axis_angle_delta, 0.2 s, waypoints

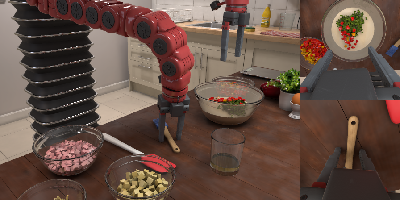R 660 -63 15, -15 9 -98, -52 -85 0, 42. L 682 206 220, 0 0 -100, 0 -100 0, 80. Camera 1126 -613 415, -66 66 -37, 71 71 0

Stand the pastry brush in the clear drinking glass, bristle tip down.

right position: 0.0 0.0 0.0; rotation: -0.37 0.85 0.37 0.1; gripper: 0.2
left position: 0.0 0.0 0.0; rotation: 0.04 -0.73 0.68 0.1
